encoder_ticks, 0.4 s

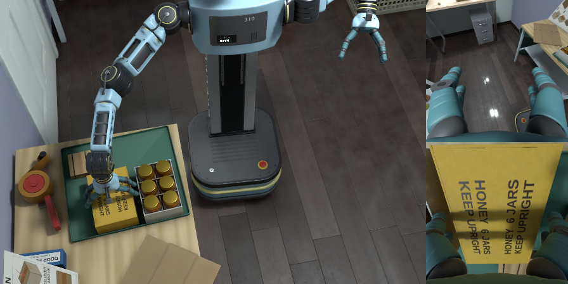R joints 60 49 -52 48 -114 87 -106, 547 -488 839, 0 0 -100, 17 -99 0, 112, tips 19 -84 120, 19 84 120, -19 84 120, -19 -84 120. L joints 103 134 -60 144 -63 65 -91, 330 367 1185, 80 -18 -57, -25 -97 -4, 112, tips 19 66 131, 19 -66 131, -19 -66 131, -19 66 131. Torso joints 684. Base. Camera 1488 -185 2547, -55 3 -84, 10 99 -3
2727,2604,1452,2595,757,3037,840,112,19,-84,120,19,84,120,-19,84,120,-19,-84,120,3219,3577,1369,3684,1332,2784,1009,112,19,66,131,19,-66,131,-19,-66,131,-19,66,131,684,0,0,2048

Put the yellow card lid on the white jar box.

2726,2601,1450,2592,754,3033,840,112,19,-75,126,19,79,123,-19,79,123,-19,-79,123,3219,3578,1369,3684,1332,2784,1009,112,19,66,131,19,-66,131,-19,-66,131,-19,66,131,684,0,0,2048
